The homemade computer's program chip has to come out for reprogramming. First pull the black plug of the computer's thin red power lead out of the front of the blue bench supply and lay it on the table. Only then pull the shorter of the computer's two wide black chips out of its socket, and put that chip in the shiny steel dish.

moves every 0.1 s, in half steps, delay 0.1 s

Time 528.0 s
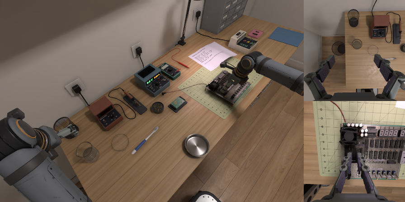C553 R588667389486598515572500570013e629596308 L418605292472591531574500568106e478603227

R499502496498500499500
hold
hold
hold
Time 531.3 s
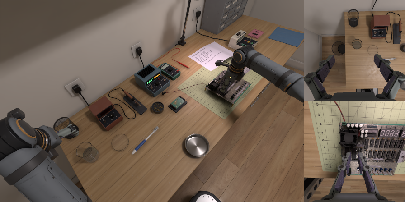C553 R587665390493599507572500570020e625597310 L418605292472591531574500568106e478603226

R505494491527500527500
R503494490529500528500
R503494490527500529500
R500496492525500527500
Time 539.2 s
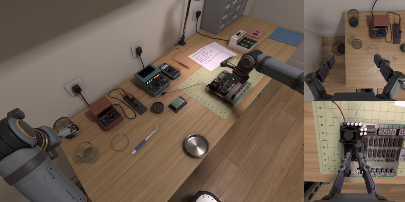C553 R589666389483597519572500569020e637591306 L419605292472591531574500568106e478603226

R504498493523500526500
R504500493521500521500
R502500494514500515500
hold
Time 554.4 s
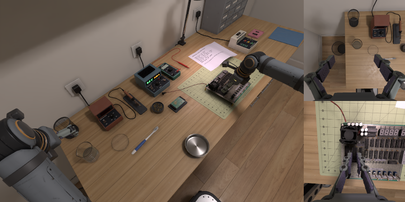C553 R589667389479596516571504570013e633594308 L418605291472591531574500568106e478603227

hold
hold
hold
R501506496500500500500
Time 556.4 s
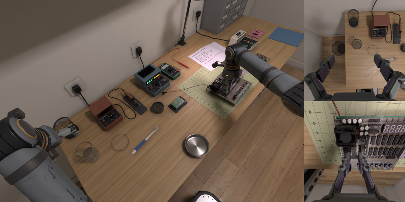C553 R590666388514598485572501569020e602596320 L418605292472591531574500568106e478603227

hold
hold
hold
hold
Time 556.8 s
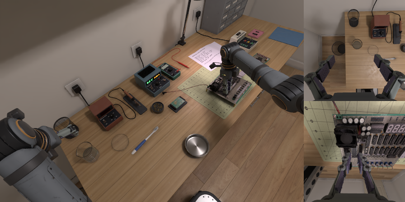C553 R590666388518597481572501570020e599595321 L418605292472591531574500568106e478603226

hold
R505500491500498500500
R508502488500496500500
R510502488
hold
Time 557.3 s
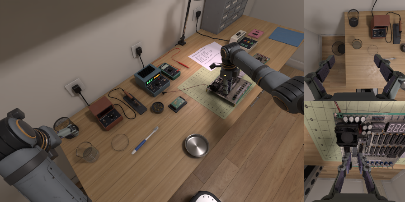C553 R591666387518597481571500571020e600596320 L418605292472591531574500568106e478603227

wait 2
R504502495
R504508495
R504512495
R504518495
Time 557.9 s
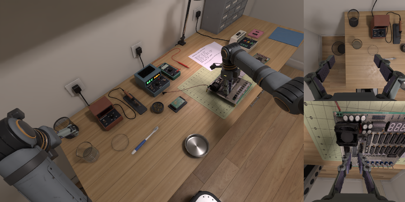C553 R591666387518597481570501571020e600596320 L418605292472591531574500568106e478603227

R504524495
R504526495
R504528495
R504530495
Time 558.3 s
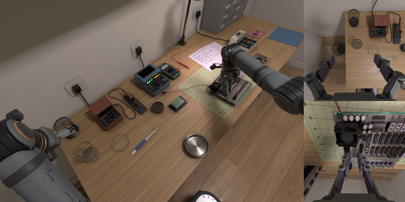C553 R591667387518597482570500571020e599596320 L418605291472591531574500568106e478603227

R504532495
hold
R504532495500500500488
hold
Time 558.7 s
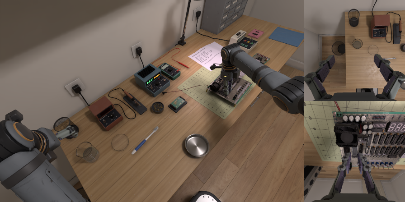C553 R591667387519597482570500571020e599595320 L418605291472591531574499568106e478603227

hold
hold
hold
hold
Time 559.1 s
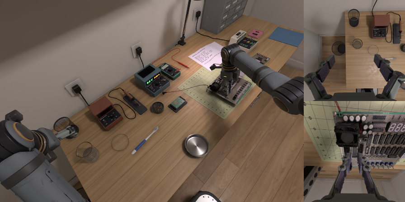C553 R591667387518597482571499571014e599596320 L418605291472591531574499568106e478603227

hold
R504532495
hold
R504534495
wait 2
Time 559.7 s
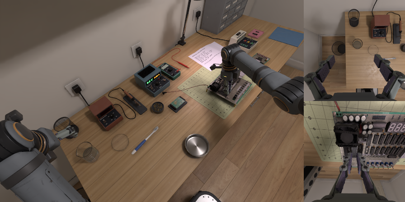C553 R591667387518597483570499571013e599596320 L418605290472591531574499568106e478603227

hold
R504526495
R504520495
R504514495499500502500
R504510495501500504500
R506508495505502510500
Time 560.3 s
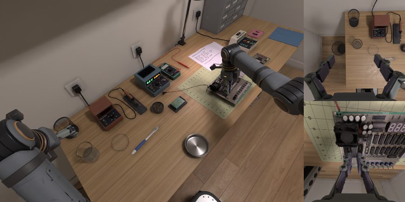C553 R591667387518597483570499571013e601597319 L418605291472591531574500568106e478603227

R506508494509502513500
R506508494509500513500
hold
hold
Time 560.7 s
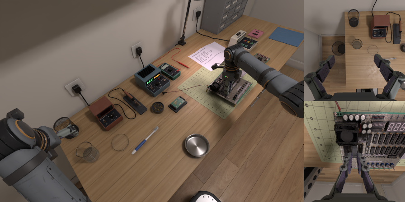C553 R591667387513598487570500571013e607599317 L418605291472591531574500568106e478603227

hold
hold
R504508495504502508500
R504508495507502511504
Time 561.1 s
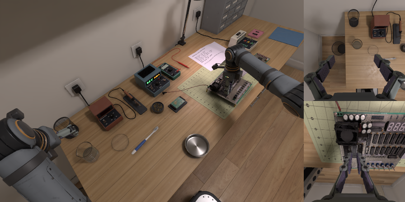C553 R591667387512598487570500571013e607599317 L418605291472591531574500568106e478603227

R504506495507500511500
hold
hold
hold
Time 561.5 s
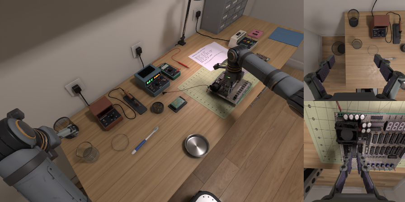C553 R591667386509599490570501571013e611599315 L418605291472591531574500568106e478603227

hold
hold
R501508496
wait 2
R501500496
R501494496
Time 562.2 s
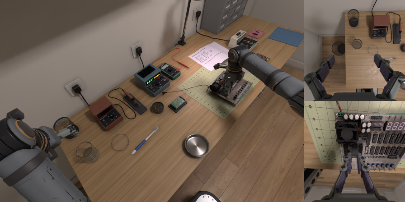C553 R591667386509599490570501571013e612599315 L418605292472591531574500568106e478603227

R501484496
R501472496
R501462496
R501460498
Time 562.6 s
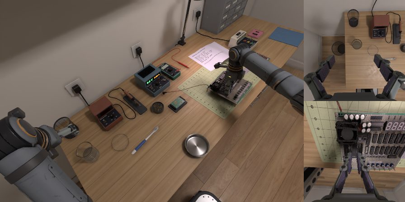C553 R592664386508599490570502571013e614598315 L419605292472591531574500568106e478603227

R499470497
hold
hold
hold
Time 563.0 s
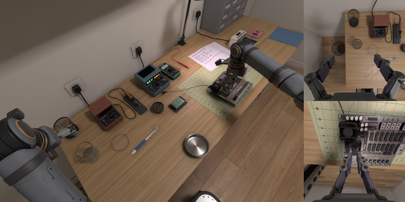C553 R592661386508599490570502571013e615598315 L418605292472591531574500568106e478603226

R501498496
hold
hold
R501476496
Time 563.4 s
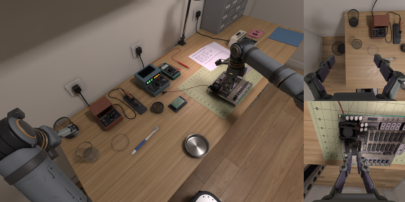C553 R592661386508599490570502571013e615598315 L418605292472591531574500568106e478603227

R498454493
R485432474501496503500
R467428446503490505500
R447446413504484508500
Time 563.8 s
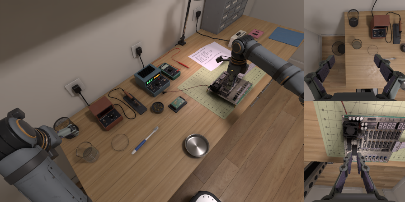C553 R589652383507599492569501573013e621596314 L418605292472591531574500568106e478603227

R432472387505480510500
R423492371505478512500
R420500366503476511500
R418502366502476513500
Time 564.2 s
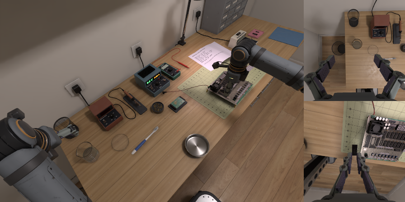C553 R575649362503600497558501582013e632595307 L418605292472591531574500568106e478603226

R417502368504474514500
R417502368504474514500
R417502368505476512500
R419502368505476512500
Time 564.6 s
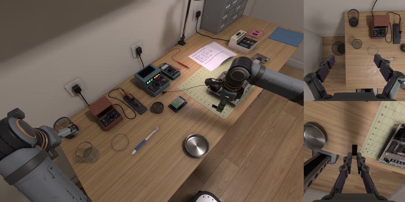C553 R563650343497600500547501589013e633602299 L418605292472591531574500568106e478603227

R419502370505476512500
R420506373507476511500
R423512378507478511500
R436534396506482508500
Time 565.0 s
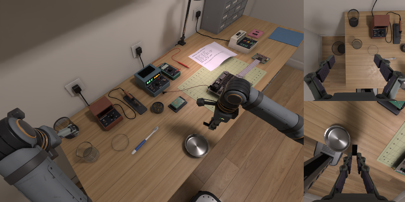C553 R548652320489599504532500595013e617620274 L418605292472591531574500568106e478603227

R453556421503486505500
R471564451501492503500
R487556475501496503500
R497536491
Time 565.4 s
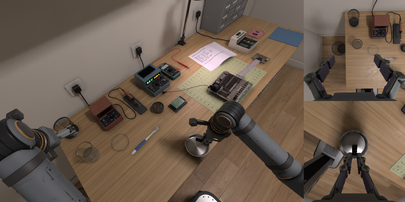C553 R542660312487599504527500596013e604624252 L418605291472591531574500568106e478603227

hold
hold
hold
hold
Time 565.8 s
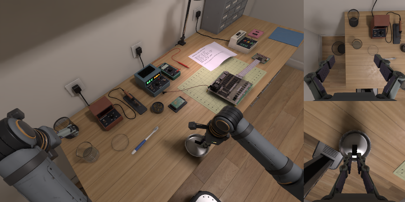C553 R542663311487599504527500596013e604624250 L418605291472591531574500568106e478603227

hold
hold
R501498503
hold
hold
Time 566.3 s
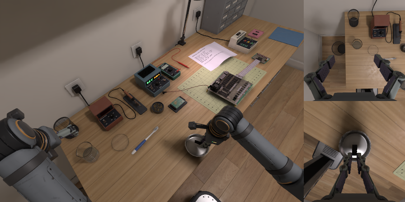C553 R542663312487599504527500596013e604624251 L418605291472591531574500568106e478603227

hold
R503510499
R503520499
R503528499
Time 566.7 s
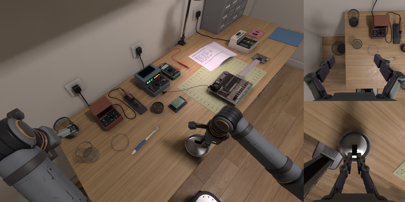C553 R543665312487599504527500596013e605624251 L418605291472591531574500568106e478603227

R503530499500498500500
R503528497
R503524497
R503516497
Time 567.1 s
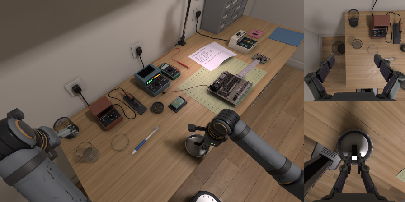C553 R543669312487599504527500596013e606624250 L418605291472591531574500568106e478603227

hold
hold
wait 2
R503504499
R502508501
